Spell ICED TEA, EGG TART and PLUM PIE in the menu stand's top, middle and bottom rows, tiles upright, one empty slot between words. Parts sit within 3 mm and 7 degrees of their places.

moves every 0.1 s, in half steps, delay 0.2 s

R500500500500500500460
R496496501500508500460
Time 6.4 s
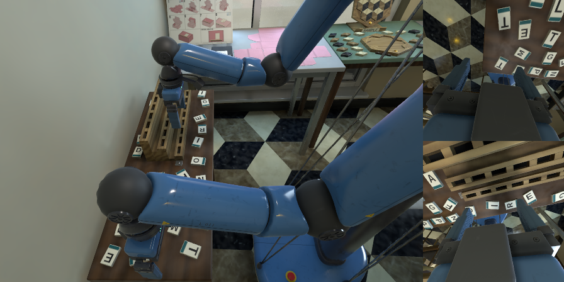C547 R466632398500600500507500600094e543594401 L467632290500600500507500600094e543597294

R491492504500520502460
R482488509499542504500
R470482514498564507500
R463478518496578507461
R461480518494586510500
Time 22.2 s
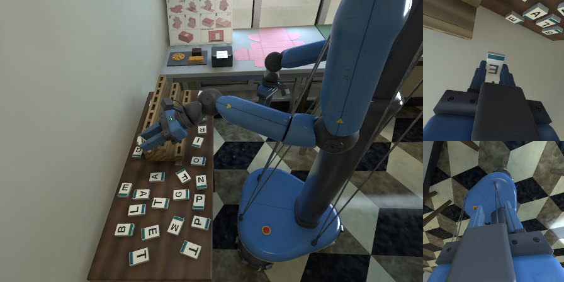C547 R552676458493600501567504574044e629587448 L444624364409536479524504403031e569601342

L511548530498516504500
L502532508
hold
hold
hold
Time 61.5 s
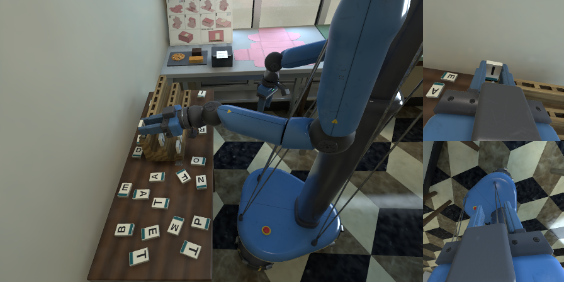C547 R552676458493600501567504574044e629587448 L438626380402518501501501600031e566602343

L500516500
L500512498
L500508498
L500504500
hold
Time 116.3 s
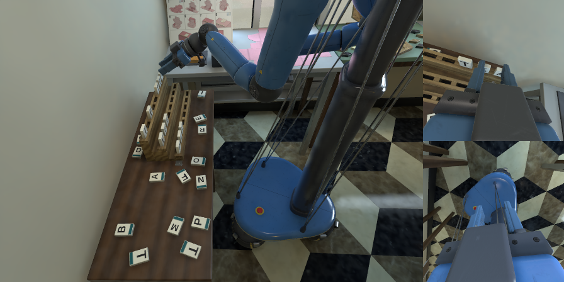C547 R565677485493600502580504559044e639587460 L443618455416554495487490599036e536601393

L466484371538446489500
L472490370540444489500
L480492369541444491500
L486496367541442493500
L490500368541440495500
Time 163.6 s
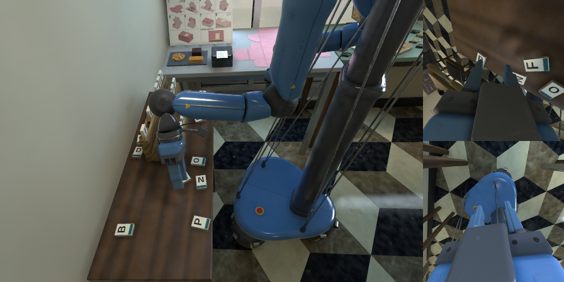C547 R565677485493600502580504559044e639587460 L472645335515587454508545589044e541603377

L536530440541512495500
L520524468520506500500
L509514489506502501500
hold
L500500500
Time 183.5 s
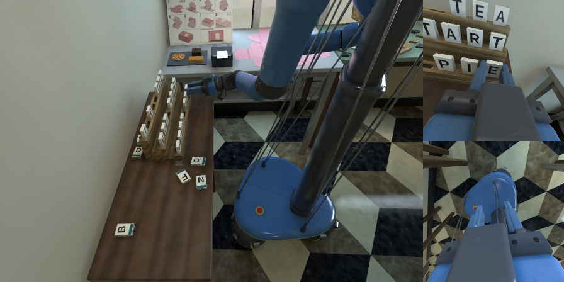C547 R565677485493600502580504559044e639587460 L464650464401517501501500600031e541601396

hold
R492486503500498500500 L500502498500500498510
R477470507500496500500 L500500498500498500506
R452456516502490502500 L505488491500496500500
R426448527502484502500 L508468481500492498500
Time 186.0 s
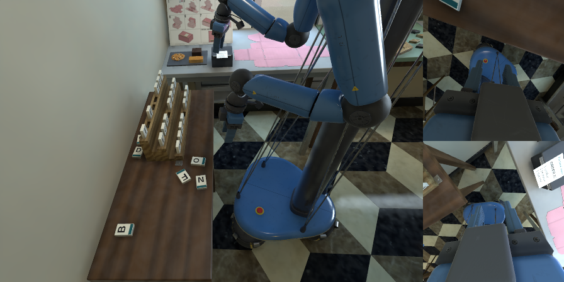C547 R501628510484598506535500594044e579602480 L510659395484599500489499599044e584590352

L540566489
L521544493
L508522497
L502506498500500498500
L498498500
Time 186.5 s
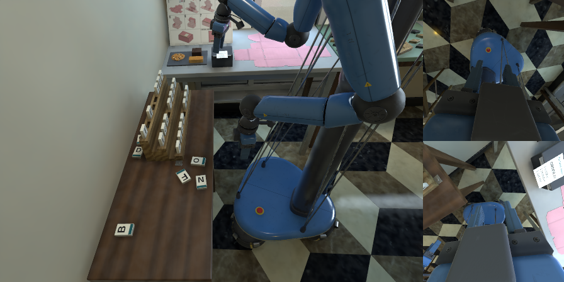C547 R501628510484598506535500594044e579602480 L522677392493600504492496600044e589587352

hold
B500501501
B502507509
B505518525
B507530541
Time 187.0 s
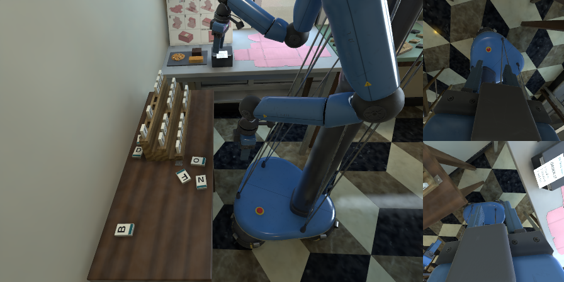C547 R501628509484598506535500594044e579602480 L522677391494600504492496600044e590587353

B509540554
B510546561
B510547563
B509544560
B507537551
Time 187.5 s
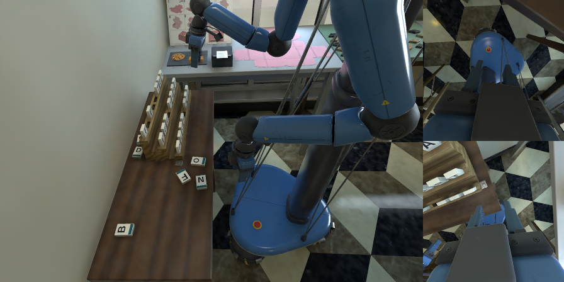C547 R476628480483598503519500598044e559602464 L517677367494600502476496597044e590587340

B505527538
B503514521
hold
hold
hold
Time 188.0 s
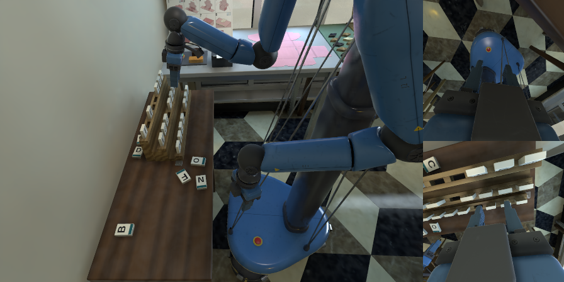C547 R458628444483599501503499600044e541602443 L517677340493600502460495591044e593587327

hold
hold
hold
hold
hold
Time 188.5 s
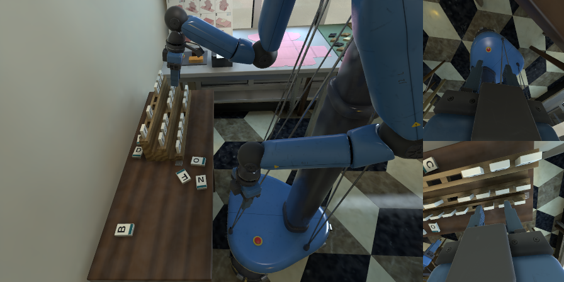C547 R458628446483598500503500600044e541602444 L517677342493600501460496591044e593587327

hold
hold
E491501
E468501
E436502
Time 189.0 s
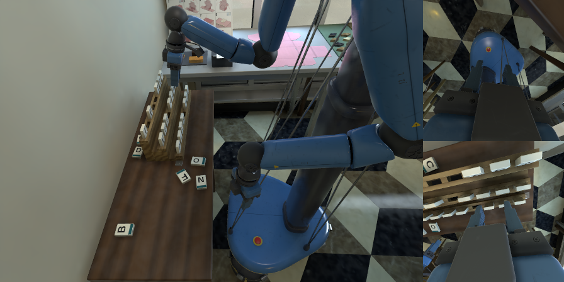C547 R458628446483598500503500600044e541602444 L517677341493600501460496591044e593587327

E408503
E396504
E404504
E432503
hold
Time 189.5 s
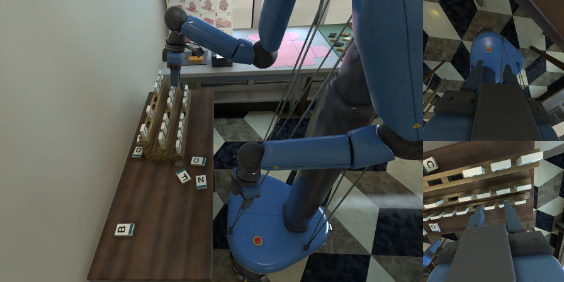C547 R458628446483598500503500600044e541602444 L517677341493600502460496591044e593587327

hold
hold
hold
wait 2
R498498498500500500516
R488494487
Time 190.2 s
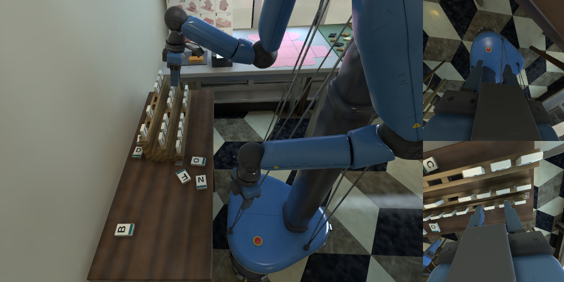C547 R458628446483598500503500600044e541602444 L517677341493600502460496591044e593587327

R476488471498500502500
R457480445496502502500
R440474423494502501500
R434474410494502499500
R435476401495502495500
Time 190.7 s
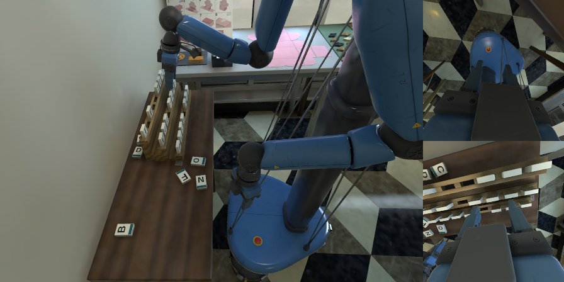C547 R453625439481598499503502600060e536601443 L517677341493600501460496591044e593587327

R439478397495502493500
R442478394495502491500
R450480391498502488500
R458482390500502486500
R468486391502502484500
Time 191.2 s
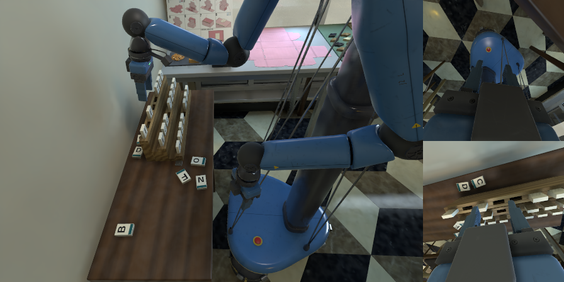C547 R437620415486599496506505600060e513593433 L517677341493600501460496591044e593587327

R479490398504502483500
R493502426504502485500
R503512459504500487500
R504510485
hold
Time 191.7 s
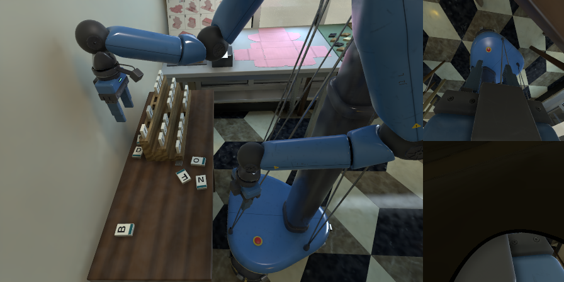C547 R427616386501600498508502600060e496578417 L517677341493600501460496591044e593587327

hold
hold
R498526502
R498552502
R498566502
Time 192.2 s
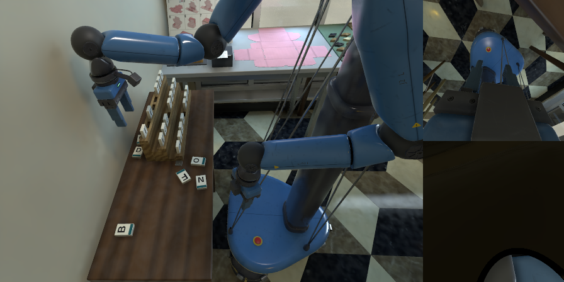C547 R428618383505600500508500600060e495577416 L517677341493600501460496591044e593587327

R498570502
R500574502498502500500
R500574500
R500574500
R500572500
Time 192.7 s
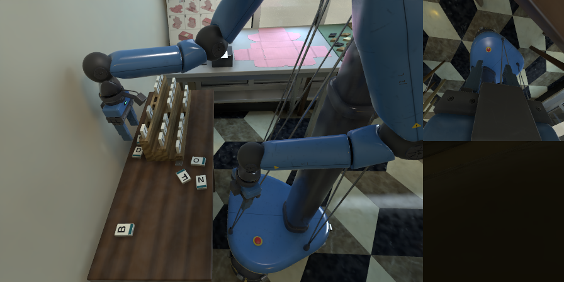C547 R427636383506600499509500600060e497578417 L517677341493600502460496591044e593587327

R500572500
R500566498
R500540498
R500512500
hold
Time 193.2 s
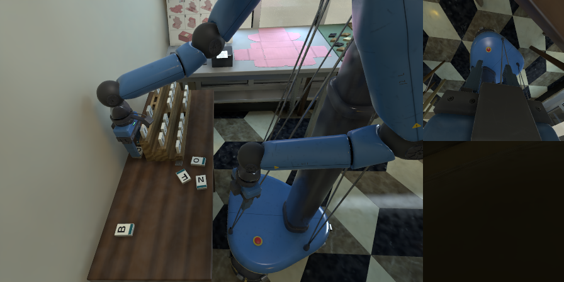C547 R427656383506600499509500600060e494575416 L517677341493600502460496591044e593587327

hold
hold
hold
hold
R500498498
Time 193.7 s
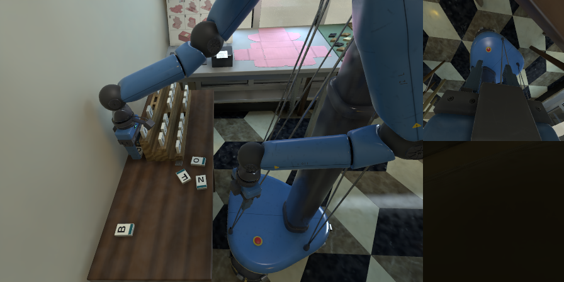C547 R428658383505600499509501600060e493575416 L517677341493600502460496591044e593587327

hold
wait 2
R500502500
R500508500
R500510500
R502510500
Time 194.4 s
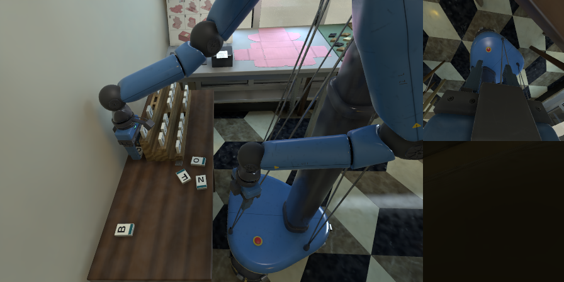C547 R427658383505600499509501600060e493574415 L517677341493600502460496591044e593587327

R500510500
R500510500
R500506500
R500504500
hold
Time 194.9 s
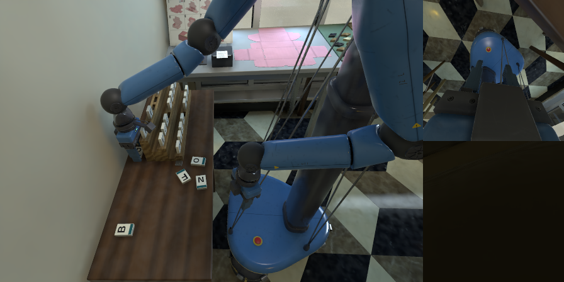C547 R428661383505600499509501600060e492572415 L517677341493600502460496591044e593587327

hold
hold
R500500500500500500472
hold
hold
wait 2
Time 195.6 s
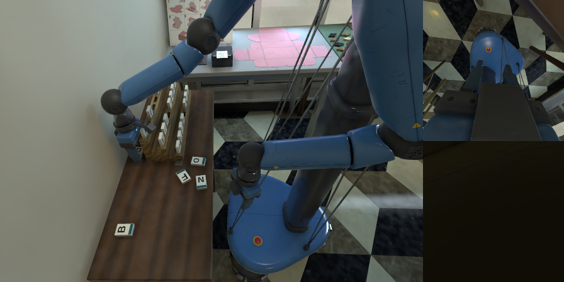C547 R427661383505600499509501600060e491572414 L517677341493600502460496591044e593587327

hold
hold
hold
R500490500
R500472500
R499446494500496500500
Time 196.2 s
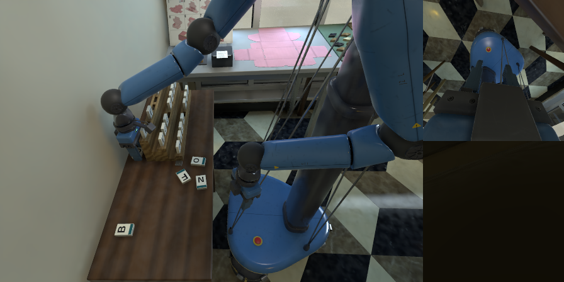C547 R427661383505600499509501600047e491572414 L517677341493600502460496591044e593587327

R500414484500490502500
R502394469501480504500
R508390455499470504500
R522404439499458504500
R541428426500444502500
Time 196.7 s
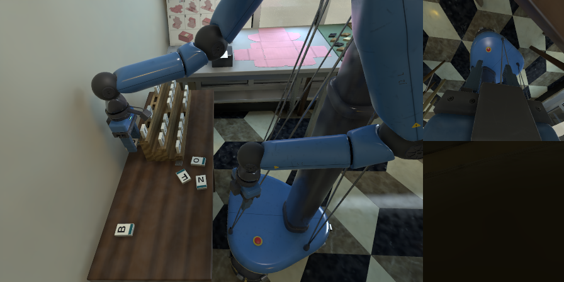C547 R427643379503600499501501600047e497577415 L517677341493600502460496591044e593587327

R553478425502438500500
R558540434502440500500
R560586450502448498500
R556604465503458496500
R544600478502470498500
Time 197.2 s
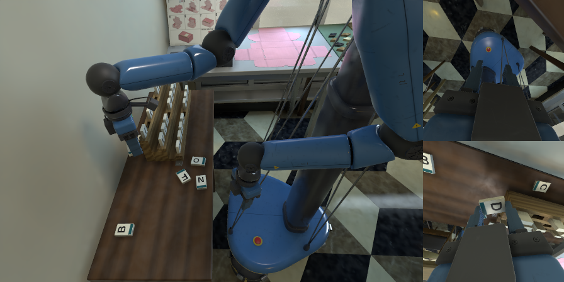C547 R439633361502600500452500588047e503578407 L517677341493600502460496591044e593587327

R531586488500480498500
R520564496500488498500
R508540499
R502524500
R500514500
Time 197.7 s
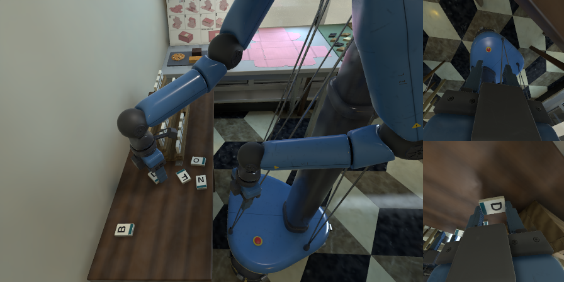C547 R450657355504600503430501572047e506579403 L517677341493600502460496591044e593587327

R500508500
hold
R500500500500500500513
hold
hold
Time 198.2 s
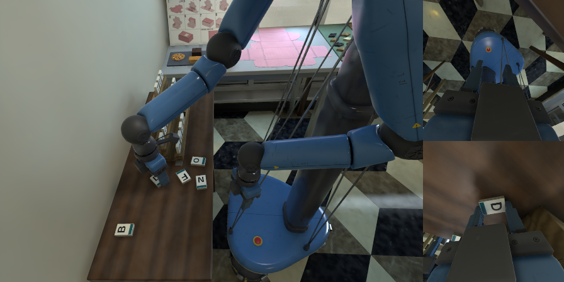C547 R450661355504600503430501572047e505577402 L517677341493600502460496591044e593587327

hold
R500492500500494500500
R498480500498484498500
R496472501493462495500
R496470501487436494500
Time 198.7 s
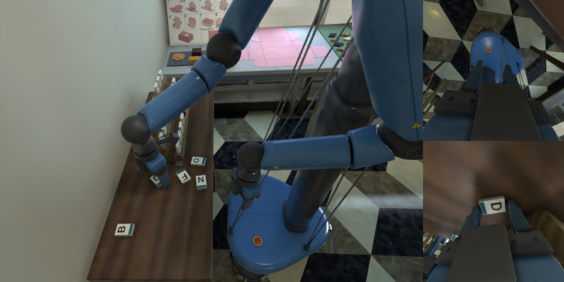C547 R450661355504600503429501570060e505577402 L517677341493600502460496591044e593587327

R496474501483420494484
R494478501481412494500
R494482501477410497500
R494484499476410499500
R494490499476412501500
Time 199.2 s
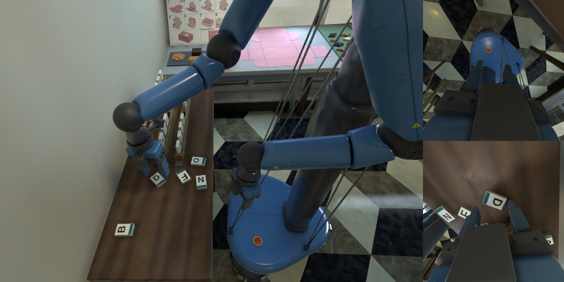C547 R449654355509600496404510525060e505579406 L517677341493600502460496591044e593587327

R492494499474414503500
R494502499478430505500
R496510501485454506500
R498512502490474503500
hold
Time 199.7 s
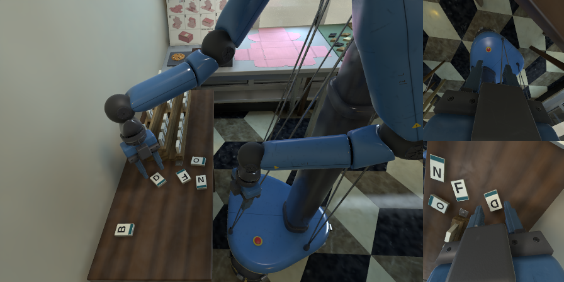C547 R447651355517597484418505443044e501578408 L517677341493600502460496591044e593587327

R500500500
hold
hold
R502514500
R502530502
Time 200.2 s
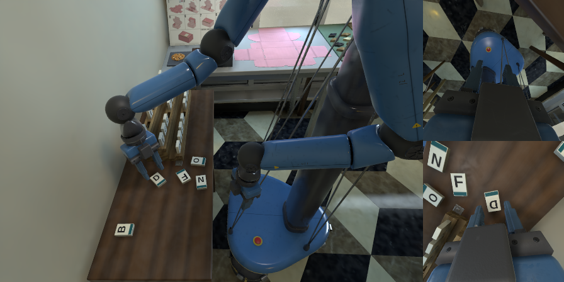C547 R446653355518596481428500430044e501578409 L517677341493600502460496591044e593587327

R500532502
R498526500502500502500
R500518500
R500510500500500500472
hold
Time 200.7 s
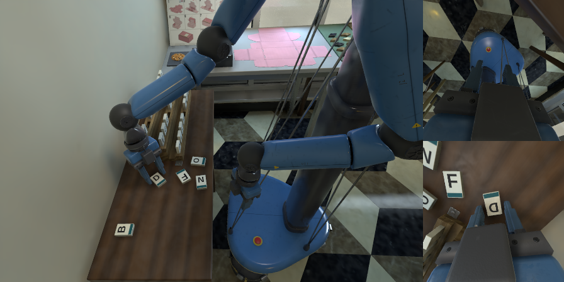C547 R447660355518597482428500430044e498575407 L517677341493600502460496591044e593587327

hold
hold
hold
hold
R502496500
R500482498
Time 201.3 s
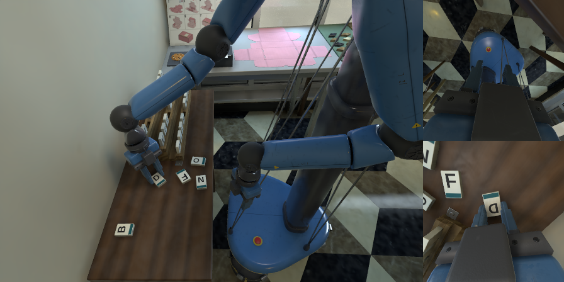C547 R446661355518597482428500430031e498574407 L517677341493600502460496591044e593587327

R498464498500498502500
R496444502502492512500
R497430510504486520500
R496424517507484525500
R499424526510484533500
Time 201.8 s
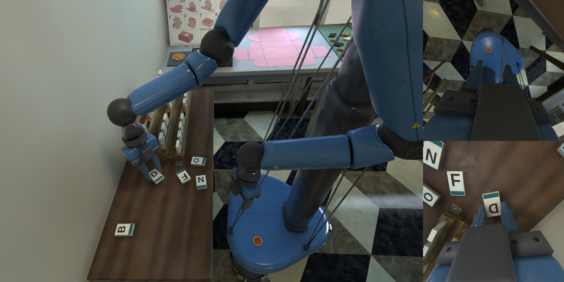C547 R446653355514597483430498428031e502579409 L516677341493600502460496591044e593587327

R502424534511484539500
R504422546511486543500
R504416566514490551500
R503416584515494555500
R497424601515498559500
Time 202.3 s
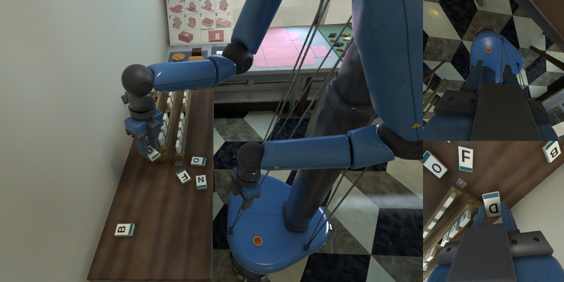C547 R446632363483598491445483418031e518591416 L517677341493600502460496591044e593587327

R486436615518500560500
R473450624524500563500
R461466626530496565500
R461486622539490566500
R469506609546480565500
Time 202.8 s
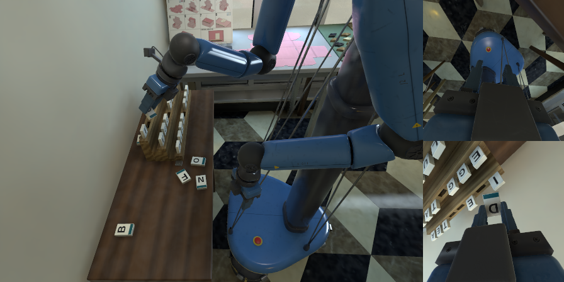C547 R443613392434575504461471413031e540601433 L517677341493600502460496591044e593587327

R490538578549468554500
R508562545543464541500
R514562516527474523500
R512546500513486506500
R504524498506494501500
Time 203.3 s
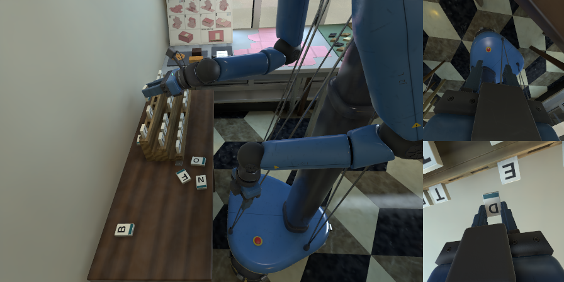C547 R437616416406532508489491401031e565602449 L517677341493600502460496591044e593587327

R500508500502498500500
hold
hold
hold
R500506500
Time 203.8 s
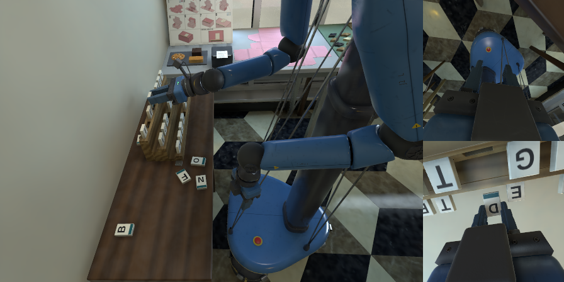C547 R439624416403526501499500400031e568601450 L517677341493600502460496591044e593587327

R498514500
R498516500
R500514500
R500514500
R500514500
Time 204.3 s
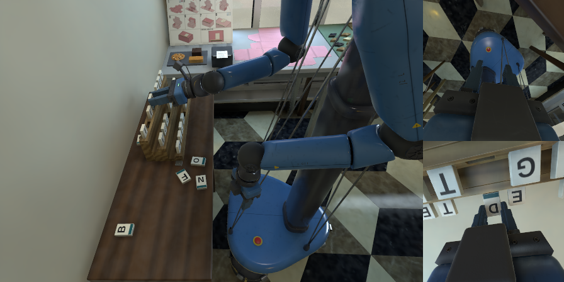C547 R439627417403526501499500400031e567602450 L517677341493600502460496591044e593587327

R500512500
R500510500
hold
hold
R500502500500500500510
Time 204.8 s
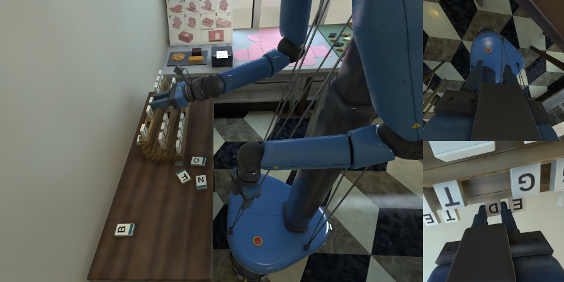C547 R439630417403526501499500400031e567602450 L517677341493600502460496591044e593587327

R500502500500500500506
hold
hold
hold
hold
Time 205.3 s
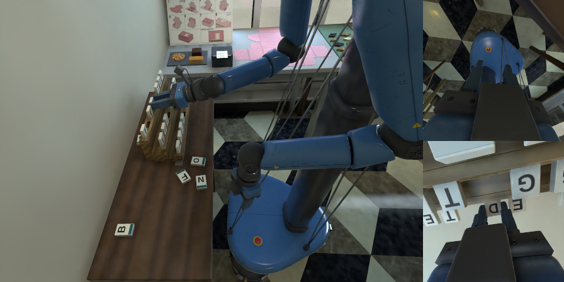C547 R439630417403525501499500400033e567602450 L517677341493600502460496591044e593587327

R502496500
R514486500
R525474503496504501500
R514454512478520499500
R495440523457538495536
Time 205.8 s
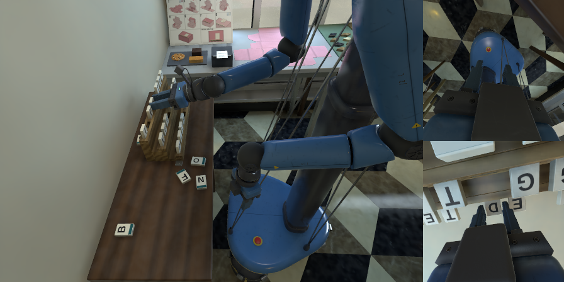C547 R440629417403526501499500400037e568601451 L517677341493600502460496591044e593587327

R469444526441548493500
R452456522431554493500
R451468514428556491500
R458478505428554489500
R465486494428554487500
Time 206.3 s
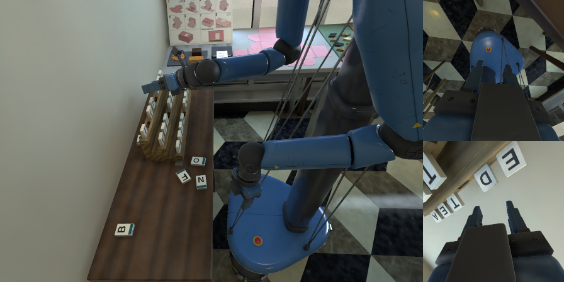C547 R438617422407533519470466411052e560603447 L517677341493600501460496591044e593587327

R470492484428554485500
R475498475428554485500
R478504469429556483500
R481508462433558480500
R485510458437562478500
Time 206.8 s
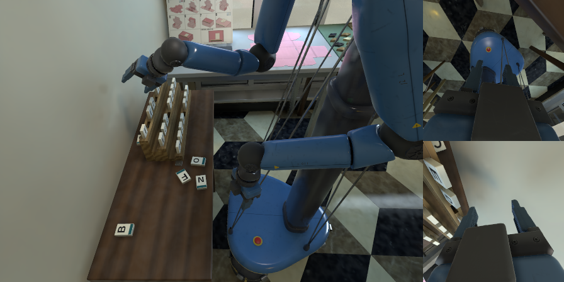C547 R427613419430565530430430487073e536601435 L517677341493600501460496591044e593587327

R490512455442564475500
R494514454446568473500
R496516456452572470500
R501516460458574467500
R505518463465572466500
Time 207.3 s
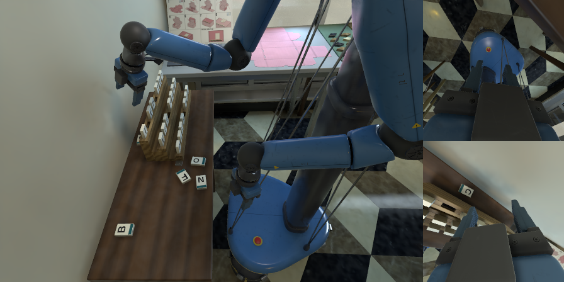C547 R423616408462591517435461566073e514592427 L517677341493600502460496591044e593587327

R508522467474568467500
R507524477483550476500
R507524489492530485500
R505516495497514492500
hold
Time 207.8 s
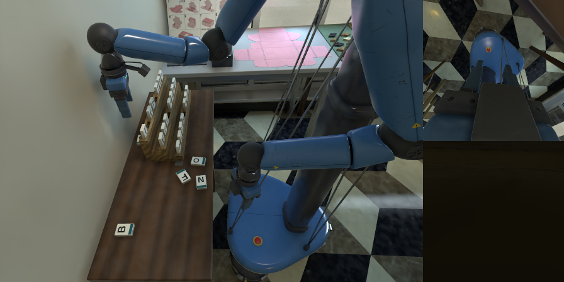C547 R424622398496600502484498599073e499583424 L516677341493600502460496591044e593587327

hold
R498528500
R498558500498500500500
R500574500
R500578500
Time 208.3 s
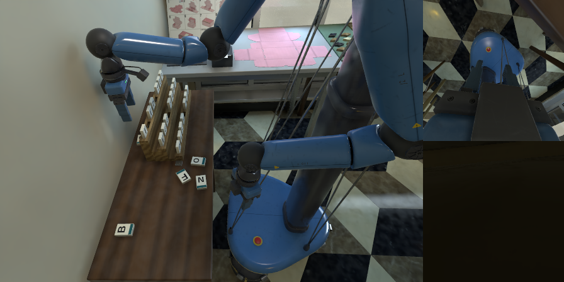C547 R425627398500600501490499600073e499582424 L517677341493600502460496591044e593587327

R500580500
R500580500
R500580500
R500576500
R498556500
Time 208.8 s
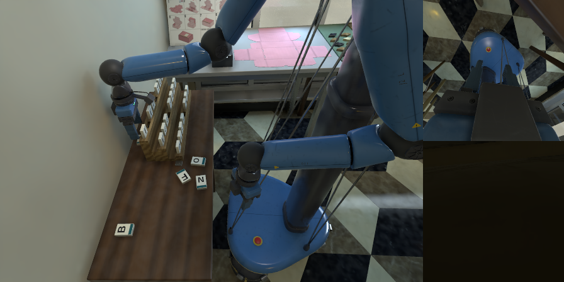C547 R425646398500600500490500600073e500583424 L517677341493600502460496591044e593587327

R498534500
R500518500
R500508498500500502460
R500504500500500500460
R500504500500500500460
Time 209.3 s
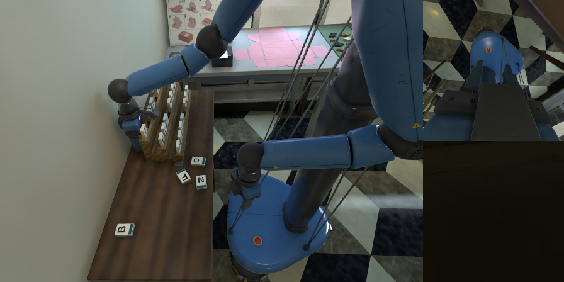C547 R425662398500600500491500600073e497580423 L517677341493600502460496591044e593587327

hold
hold
hold
hold
hold
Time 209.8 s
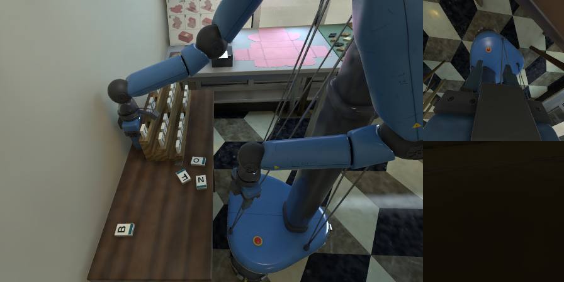C547 R424662397500600500490500600048e496580423 L517677341493600502460496591044e593587327

R502502504
R502486502
R500462498
R500426484498498502500
R506402469497494506500
